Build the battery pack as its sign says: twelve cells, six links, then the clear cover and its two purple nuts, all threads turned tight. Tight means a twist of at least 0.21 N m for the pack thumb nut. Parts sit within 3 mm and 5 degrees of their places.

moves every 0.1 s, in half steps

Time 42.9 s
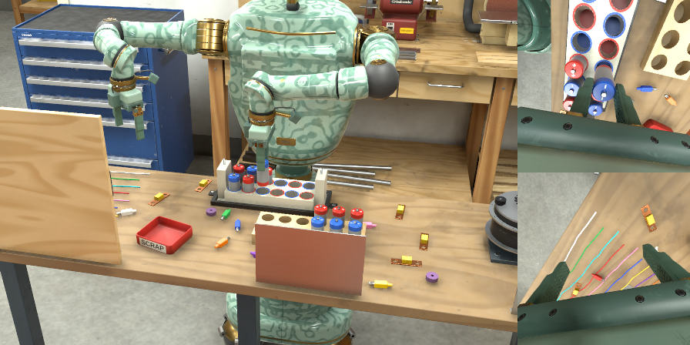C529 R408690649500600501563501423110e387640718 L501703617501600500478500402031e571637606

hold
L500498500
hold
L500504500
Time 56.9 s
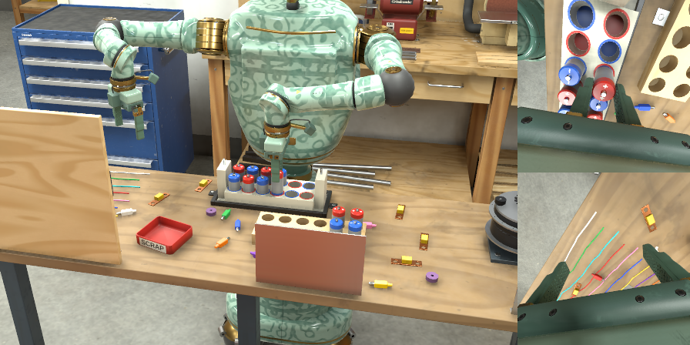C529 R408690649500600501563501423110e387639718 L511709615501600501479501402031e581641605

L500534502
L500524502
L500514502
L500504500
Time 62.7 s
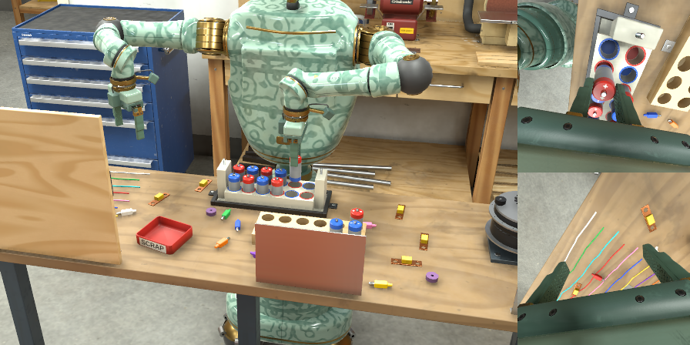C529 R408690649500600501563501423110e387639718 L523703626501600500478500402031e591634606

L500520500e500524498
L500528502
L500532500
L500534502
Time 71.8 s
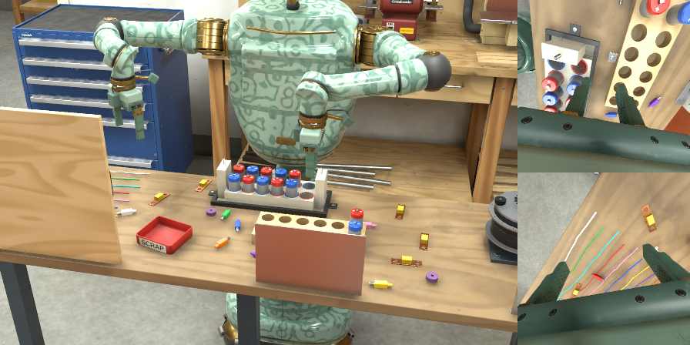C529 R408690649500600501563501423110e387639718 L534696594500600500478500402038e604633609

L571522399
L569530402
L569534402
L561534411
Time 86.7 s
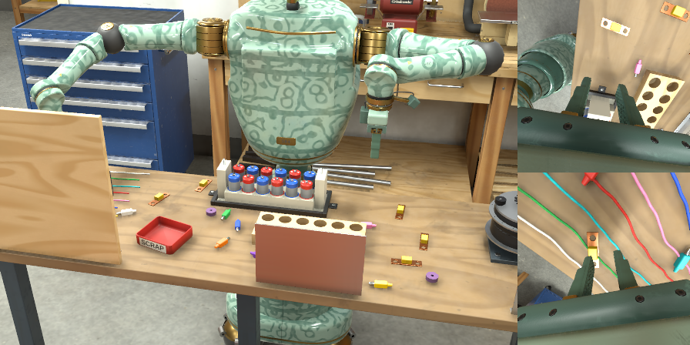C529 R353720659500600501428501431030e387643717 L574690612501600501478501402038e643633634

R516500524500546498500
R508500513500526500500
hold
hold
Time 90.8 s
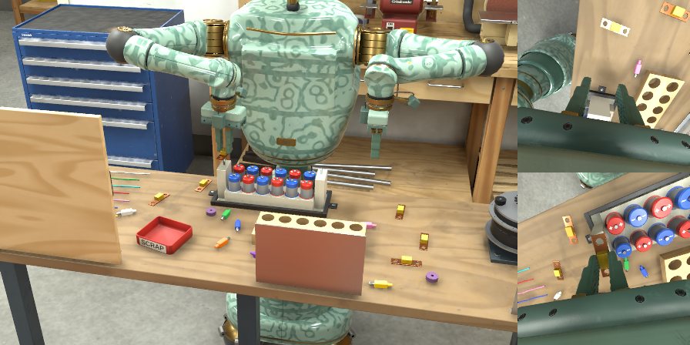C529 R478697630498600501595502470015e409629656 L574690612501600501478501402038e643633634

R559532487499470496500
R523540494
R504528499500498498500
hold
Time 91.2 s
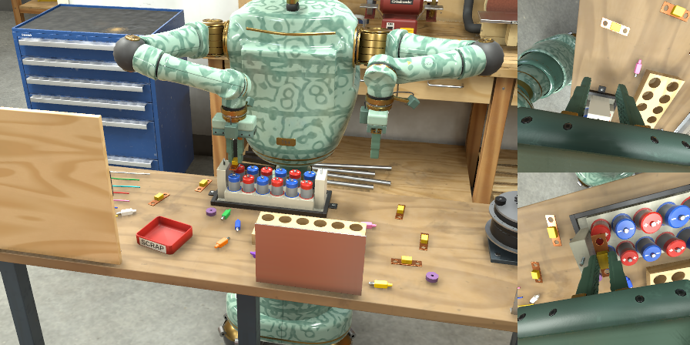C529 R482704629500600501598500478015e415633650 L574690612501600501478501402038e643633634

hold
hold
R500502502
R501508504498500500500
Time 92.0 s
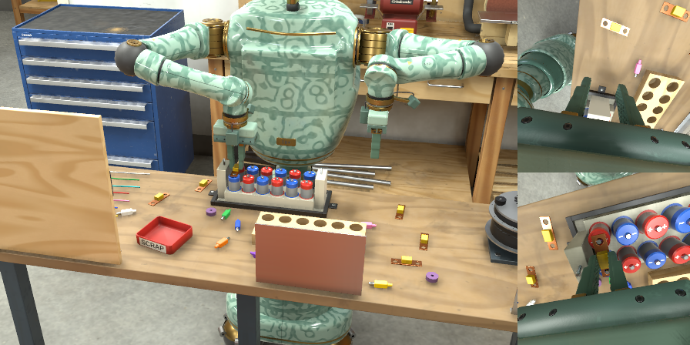C529 R483709629500600500598500478015e416636649 L574690612501600501478501402038e643633634

hold
hold
hold
R500504500500500500510
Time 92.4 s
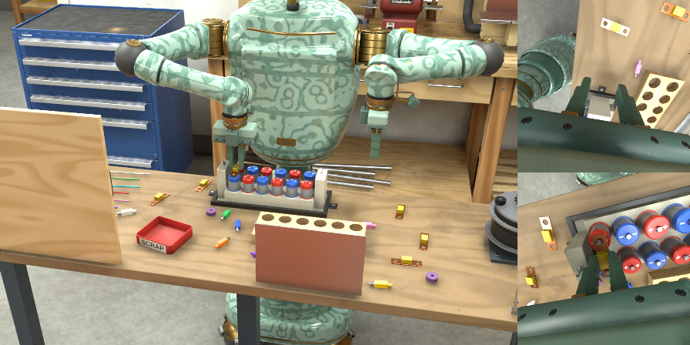C529 R483709629500600500598500478015e415636649 L574690612501600501478501402038e643633634

R500504500500500500506
hold
hold
R500494502
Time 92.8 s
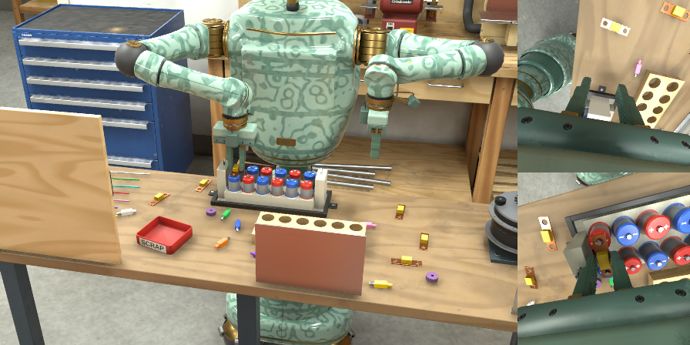C529 R483710629500600500598500478021e416636649 L574690612501600501478501402038e643633634

R500466502
R498436502
R496428501
R490438500500502500500
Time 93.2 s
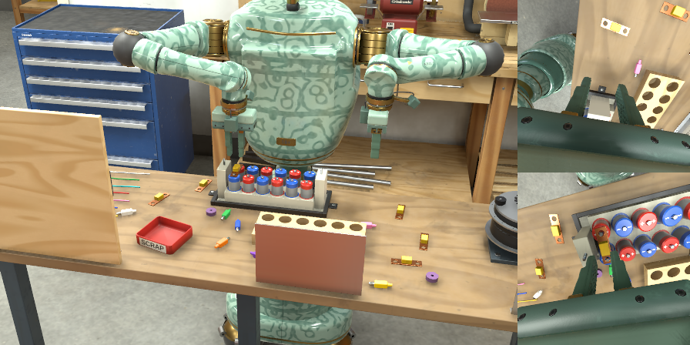C529 R482697629500600500598500478021e414630650 L574690612501600501478501402038e643633634

R461470498500506500500
R428506495502512500500
R400536496502518500500
R386550494500520502500
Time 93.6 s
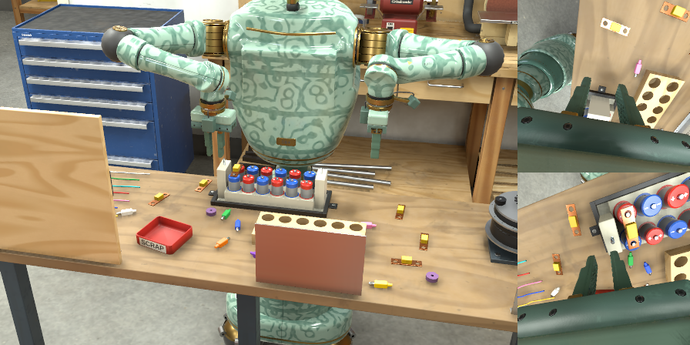C529 R466700628500600501595500468021e405630660 L574690612501600501478501402038e643633634

R384558494500520502500
R386562494500520500509
R386564494500520500500
R388564494500520502500
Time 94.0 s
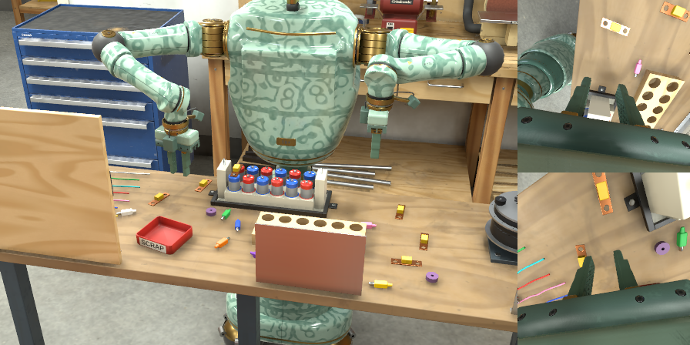C529 R441713627501600501589500455030e394637675 L574690612501600501478501402038e643633634

R406554495500516502500
R428542495498512502500
R459522498498508502500
hold
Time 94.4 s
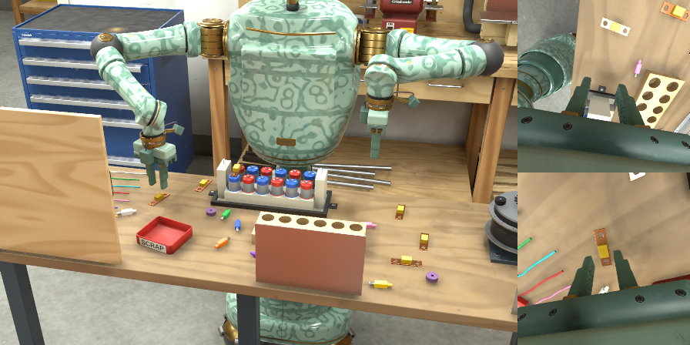C529 R428721626500600501585501448030e391641682 L574690612501600501478501402038e643633634

R500500500
hold
hold
hold
R500518500500504500500
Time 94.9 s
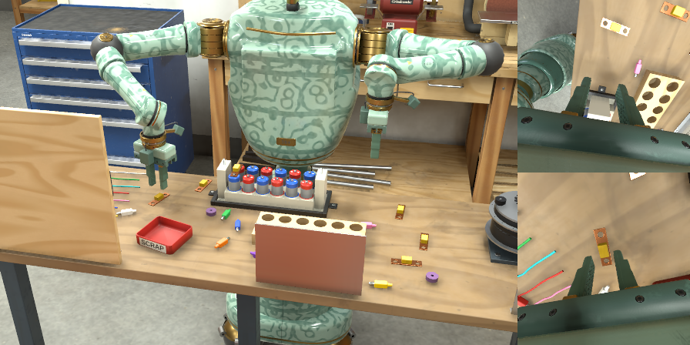C529 R429721626500600501585501448030e391641682 L574690612501600501478501402038e643633634

R500536498500508500500
R500538498
R500530500
R500520500
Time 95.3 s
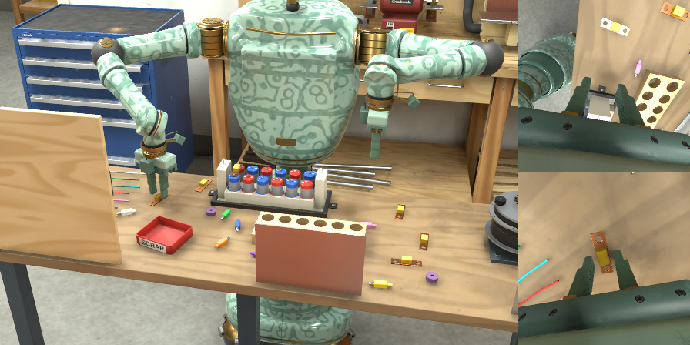C529 R429728626500600501583501445030e392644681 L574690612501600501478501402038e643633634

R500512500500500500470
R500504500
hold
hold
R500496502
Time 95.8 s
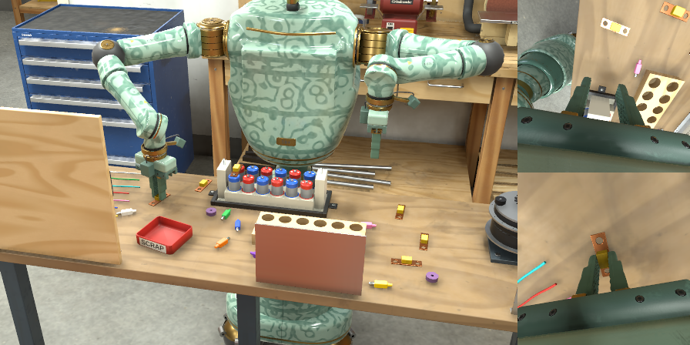C529 R429730626500600501583501445015e392645680 L574690612501600501478501402038e643633634

R500472502
R500440500
R502416500
R511408502500498500500
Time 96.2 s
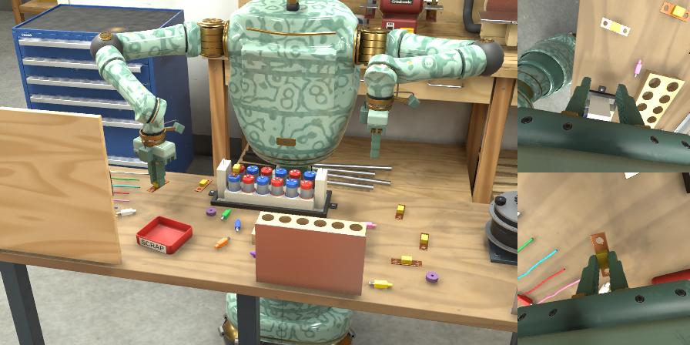C529 R429716626500600501583501445015e391640683 L574690612501600501478501402038e643633634

R537414502500494500500
R567428501502488500500
R595442501502484500500
R612454502500482500500
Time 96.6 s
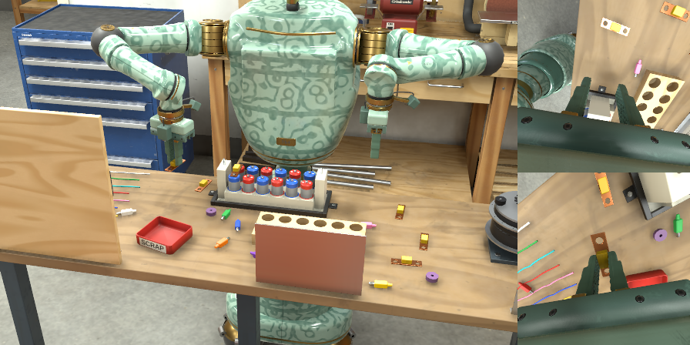C529 R445702626499600501588501453015e393634678 L574690612501600501478501402038e643633634

R618464503500482500500e544472424
R620474503500480498500
R624482502500480498500
R624492502500480498500
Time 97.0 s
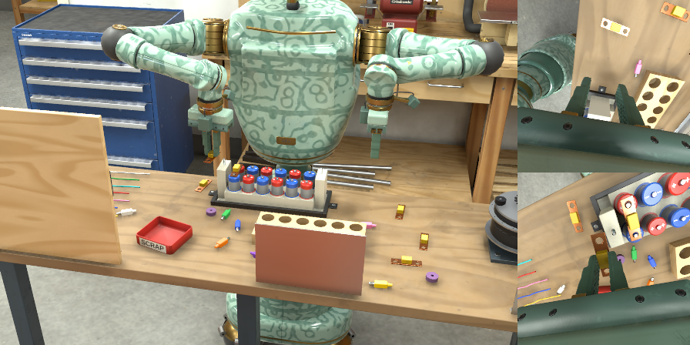C529 R470697627499600501594501466015e405629660 L574690612501600501478501402038e643633634

R622504501500480498500
R614518502500482498500
R585532502500486498500
R551538500500492498500
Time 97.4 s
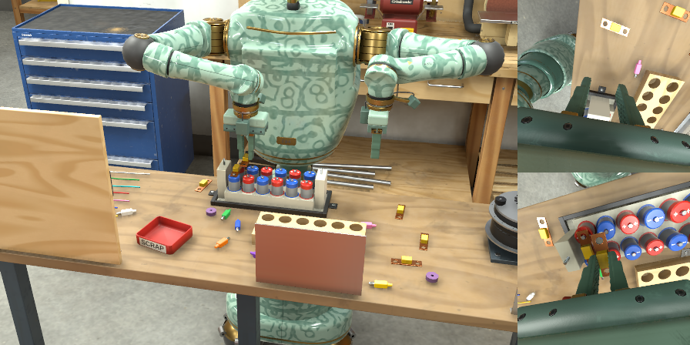C529 R491701627499600501597501478015e422630645 L575690612501600501478501402038e643633634

R522528500
hold
hold
R500500500
hold
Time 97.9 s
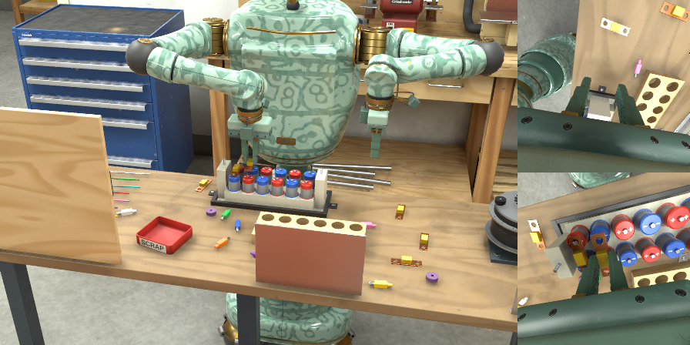C529 R493704627499600501598501478015e424633643 L574690612501600501478501402038e643633634

R500502500500498500500
R498506500
R498518500
R500528500
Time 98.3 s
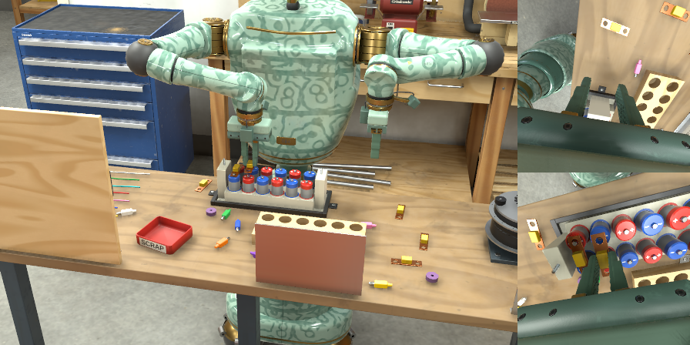C529 R492706627499600501598501479015e424634643 L574690612501600501478501402038e643633634

R502526500
R500516500
hold
hold
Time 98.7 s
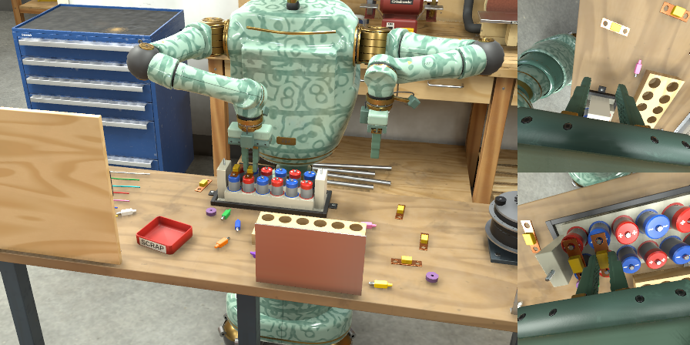C529 R493709627500600501598501479015e424636643 L574690612501600501478501402038e643633634

hold
R500504500502500500510
R500504500500500500506
R500504502500500500500
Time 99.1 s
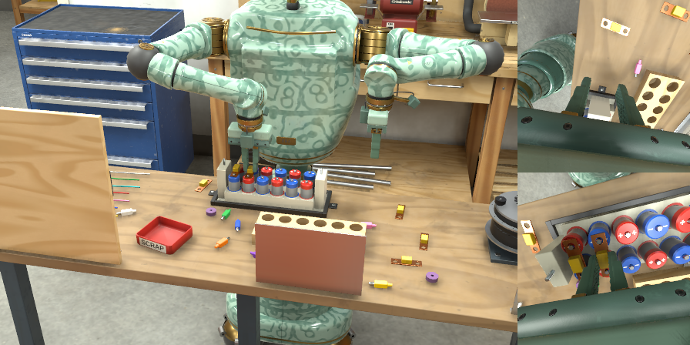C529 R493709627500600501598501479015e424636643 L574690612501600501478501402038e643633634

hold
hold
hold
hold
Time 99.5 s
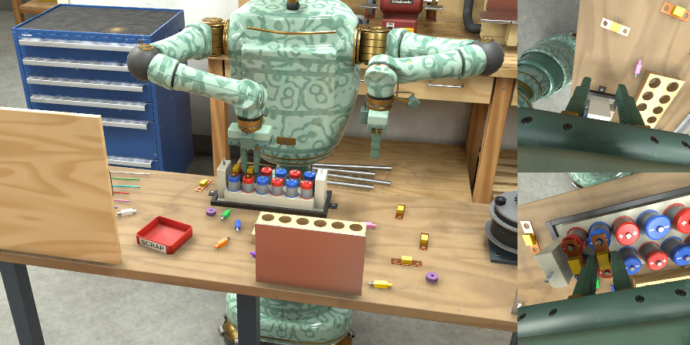C529 R493710627500600501598501479021e424637643 L574690612501600501478501402038e643633634

hold
R500494500
R498470500
R494442503
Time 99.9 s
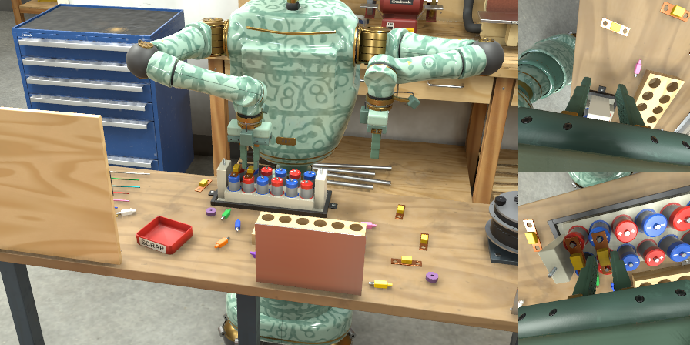C529 R492706627500600501598501479021e424635643 L574690612501600501478501402038e643633634

R478432514500502500500
R456438527500506500500
R426462542500512500500
R403490554500516500509
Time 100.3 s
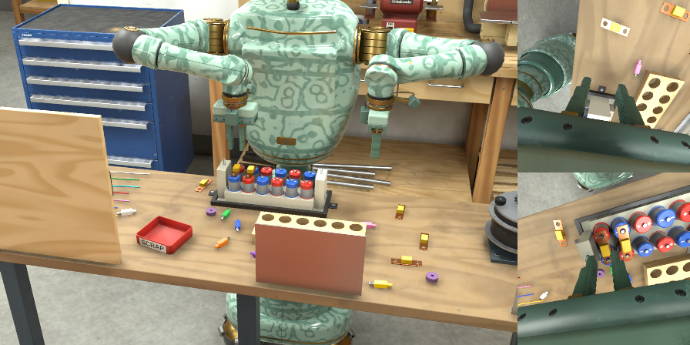C529 R481695633500600500596500473021e414628651 L574690612500600501478501402038e643633634

R398522557500516500500
R403550554500516502500
R420580545502514502500
R441596534502510502500
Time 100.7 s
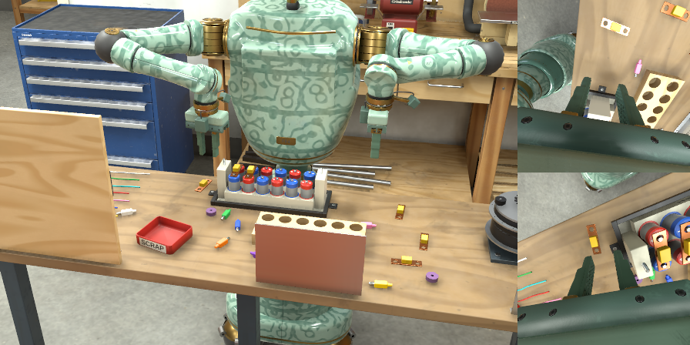C529 R462708643500600501593500463030e398634669 L574690613500600501478501402038e643633634

R463590520500506502500
R483572511
R495542505
hold
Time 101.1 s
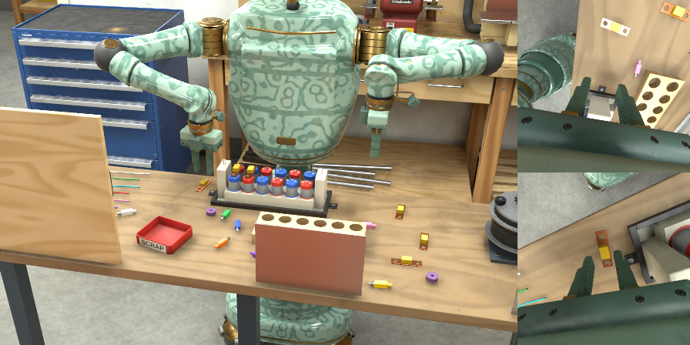C529 R458721645500600501592501461030e396642673 L574690612501600501478501402038e643633634

hold
hold
R499510494500502500500
R498522490500504500500
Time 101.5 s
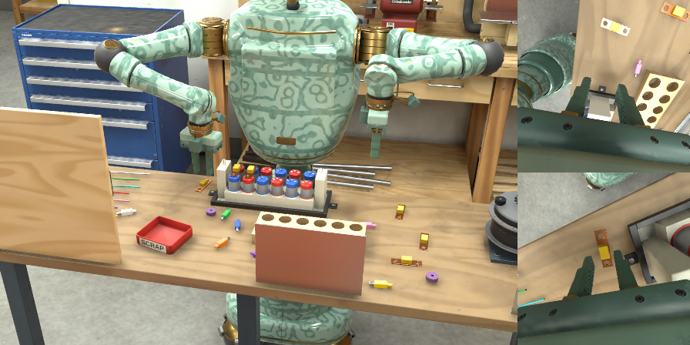C529 R458722645500600501592501460030e396642672 L574690612501600501478501402038e643633634

R497524494
R498520498
R500520502
R500524502
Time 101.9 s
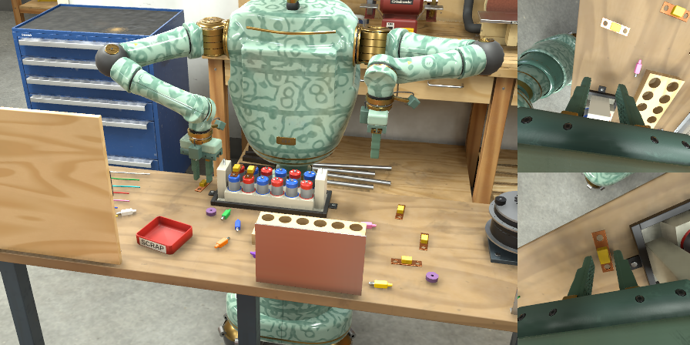C529 R458727644500600501592501460030e396645671 L574690612501600501478501402038e643633634

R500520500
R500512500500500500470
R500506500
hold
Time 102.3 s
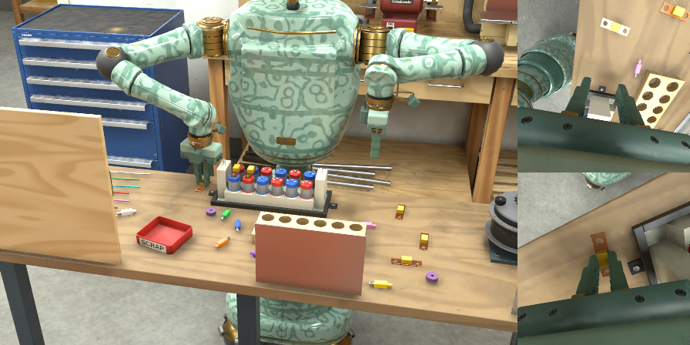C529 R458730644500600501592501460015e397647671 L574690612501600501478501402038e643633634

hold
R500496502
R500472502
R500440500
R502410500
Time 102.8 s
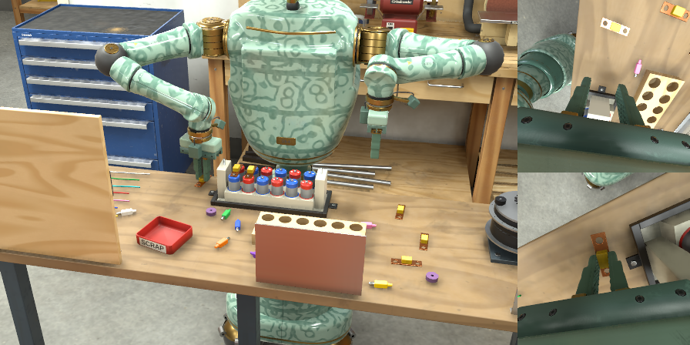C529 R458724644500600501592501460015e396643672 L574690612501600501478501402038e643633634

R506392499
R521390493500498500500
R540400485500496500500
R568426471502490500500
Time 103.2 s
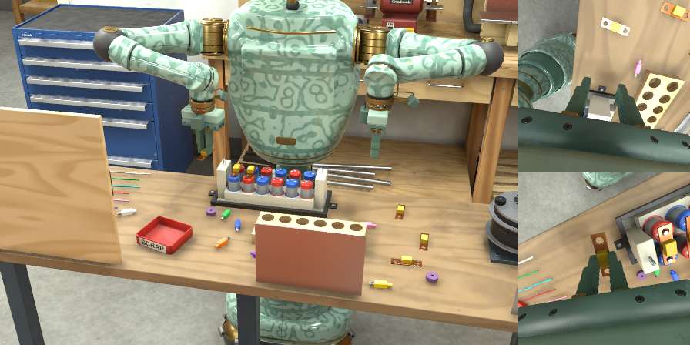C529 R462701642500600500592500461015e397632671 L574690612501600501478501402038e643633634

R591454459502488500500
R604484453500486500500
R608506452500486498500
R608524454500486498500
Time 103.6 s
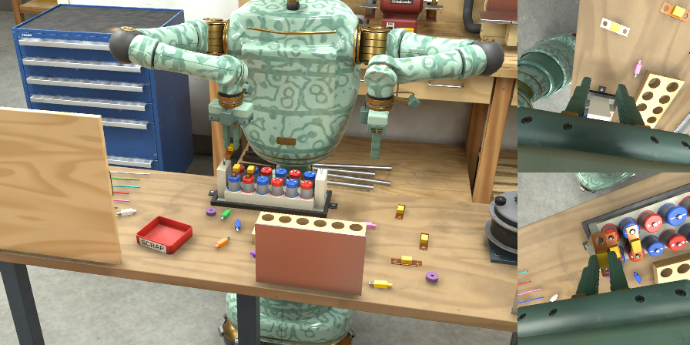C529 R483697633499600502595502470015e414629651 L574690612501600501478501402038e643633634

R604532455498488498500
R585534462498490498500
R563528474498492498500
R532516487
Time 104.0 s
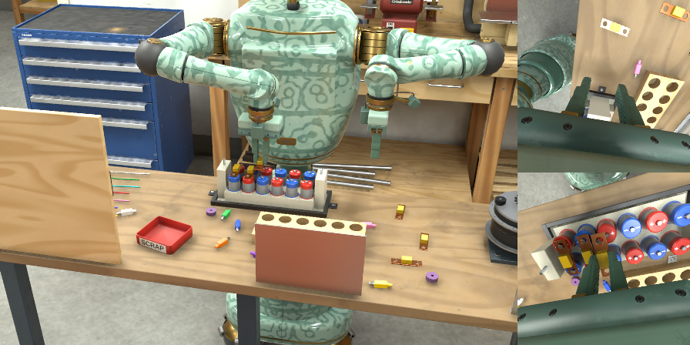C529 R501703625499600501597501477015e432633639 L574690612501600501478501402038e643633634

R512506496
hold
hold
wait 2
R498500500
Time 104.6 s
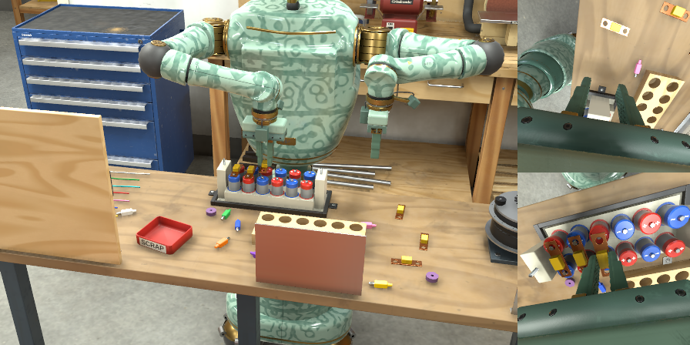C529 R502704625500600500598501478015e433633638 L574690612501600501478501402038e643633634

hold
hold
hold
R498502500
R498506500
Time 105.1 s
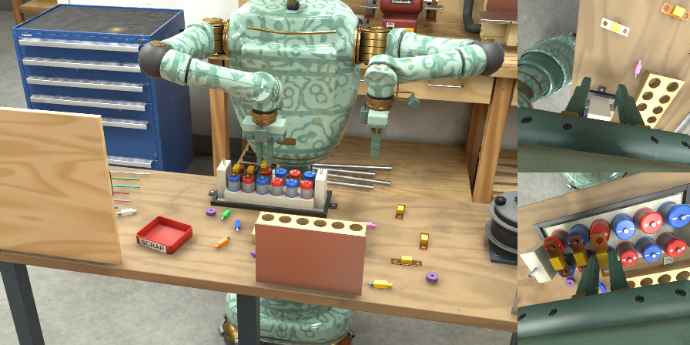C529 R502704624500600500598501478015e433633639 L574690612501600501478501402038e643633634

R500518500
R500528502
R500524502
R500514500
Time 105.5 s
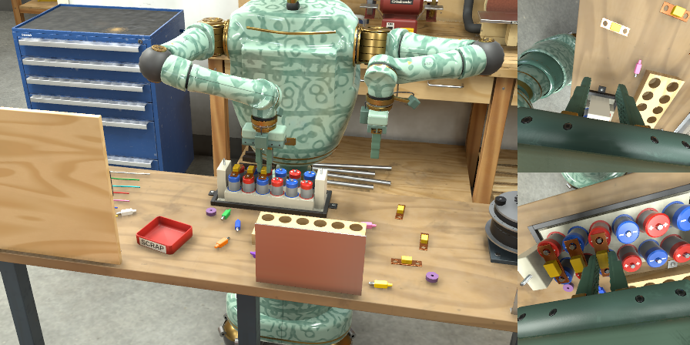C529 R502709624500600500598501478015e433636638 L574690612501600501478501402038e643633634

hold
R500504502
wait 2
R500504502500500500510
R500504502500500500506
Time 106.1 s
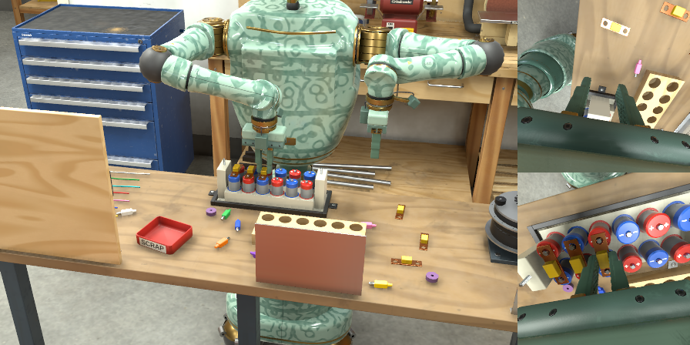C529 R502710624499600500598501478025e433637638 L574690612501600501478501402038e643633634

hold
hold
R498480502 L502506486
R498450502 L507520458
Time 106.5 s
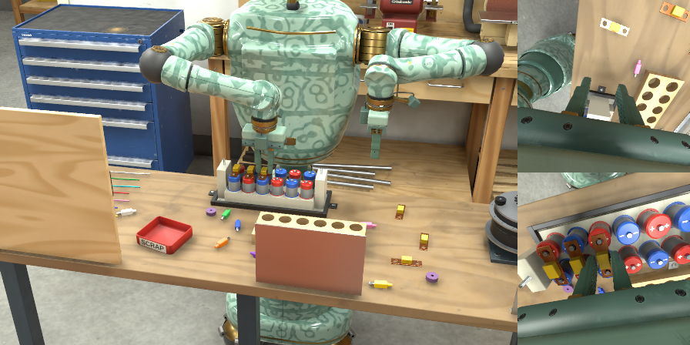C529 R502709625499600500598501478021e433636638 L574691611501600501478501402038e643633634

R486422504 L513534429500498500500
R465404510500504500500 L517546406
R436408518500508500500 L521552391498498500500
R407430527500510500500 L520554387498496500500
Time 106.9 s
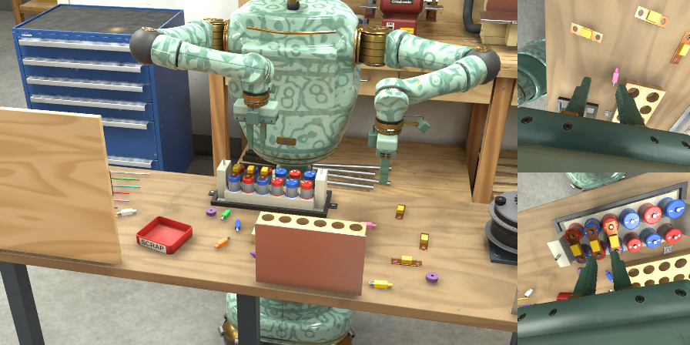C529 R495690626500600500597500475021e425624644 L578700593501600501479502402038e639637630

R388456534502512500500e401484579 L520554387498496500492
R378478536502514500500 L520554385
R376494536502514502500 L522554385
R375506538502514502500 L522554385496498501500
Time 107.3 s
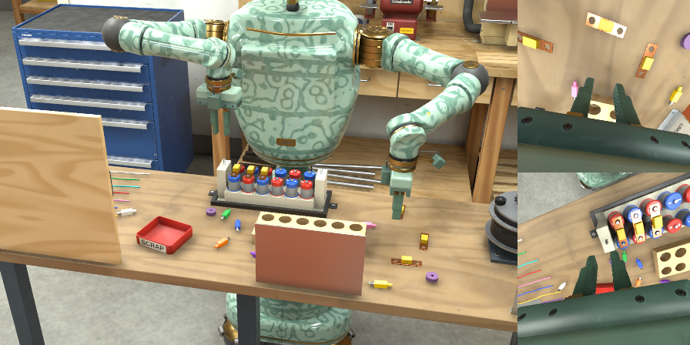C529 R470684633500600500594500466021e404623663 L583712568500600502481502402030e630644621

R375514538500514502500 L520548400496496501500
R376520536500514502500 L515540419
R390524534502514502500 L510524446
R411524528502512502500 L504510475
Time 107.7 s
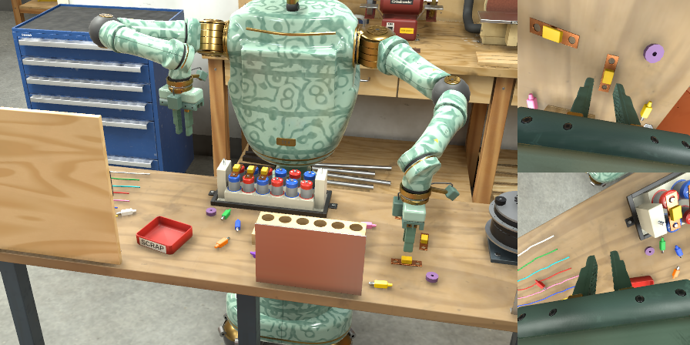C529 R445688641501600501590500457021e390629688 L586720551500600502483502402030e617650614

R442516519 L503502493
R473506510
R492502503
hold
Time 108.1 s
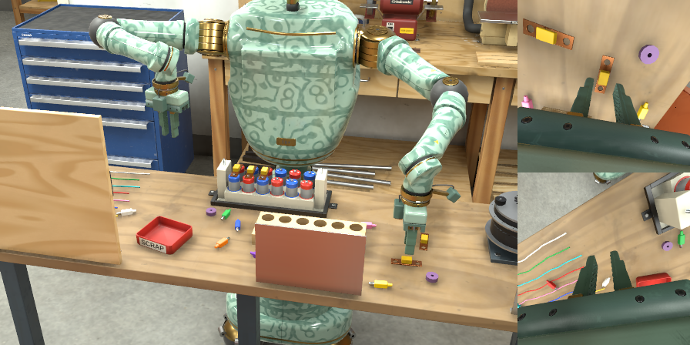C529 R437690643500600501589500455021e388632696 L587721550500600501483501402030e617651614

hold
L498518500e491502497
L496536501500502500500
L498538502
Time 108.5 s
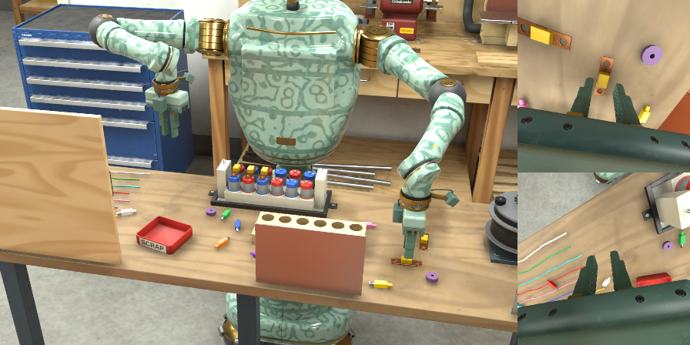C529 R437690643500600501589501455021e388631696 L586725550500600501482501402030e615652613

L500530502
L500520500
L500512500500500498470
L500506502
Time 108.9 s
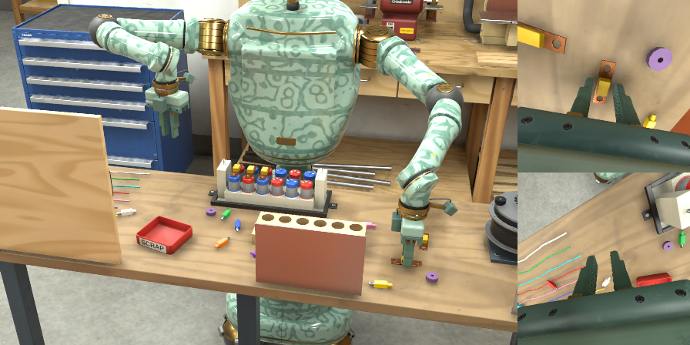C529 R437690643500600501589501455021e388631696 L586730550501600501482501402024e614654613

L500502502500500500500
hold
L500496500
L500468502
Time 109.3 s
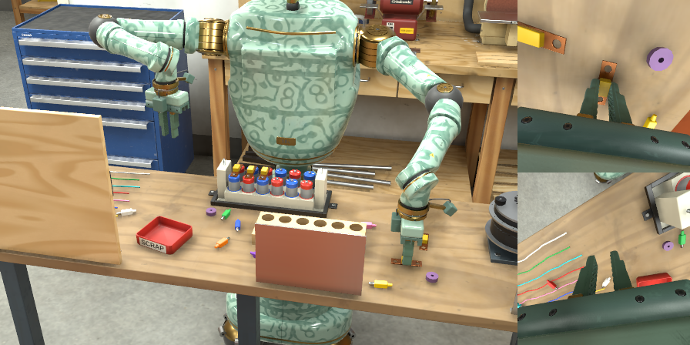C529 R437690643500600501589501455021e388631696 L586729550501600501482501402015e614654613

L500432502
L499404504
L493396509500504500500
L470406529500520500500
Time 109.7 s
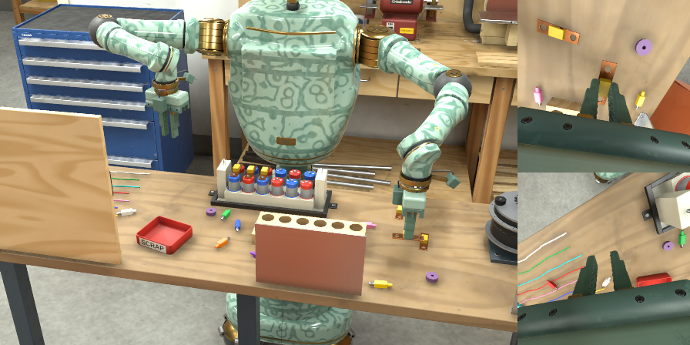C529 R437690643500600501589501455021e388631696 L585710552501600500479500402015e619646614

L446426553502536500500e517458507
L425448575502548500500
L411466589502554500500
L406480594502558500500
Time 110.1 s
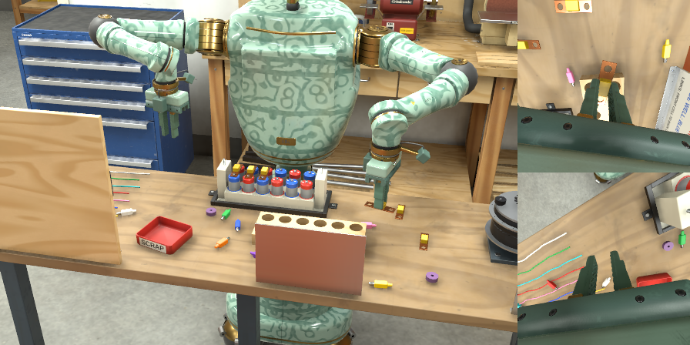C529 R437690643500600501589501455021e388631696 L568700568501600500446500416015e622640616

L406488594502560502500
L404496594502560502500
L404500594502560500500
L404504594500560500500
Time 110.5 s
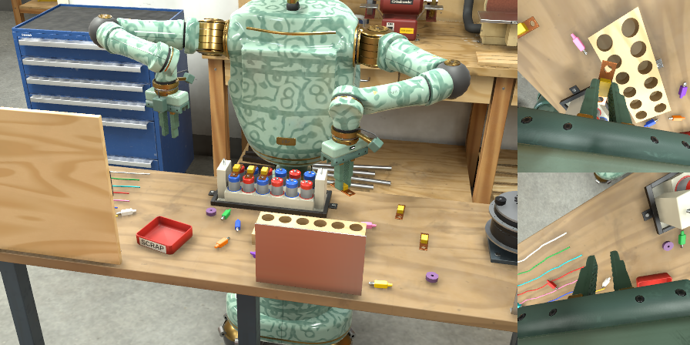C529 R437690643500600501589501455021e388631696 L548699587501600500416501447015e616640613

L406506594500560502500
L406508594502560502500
L406510594502560500500
L406512594500560500500
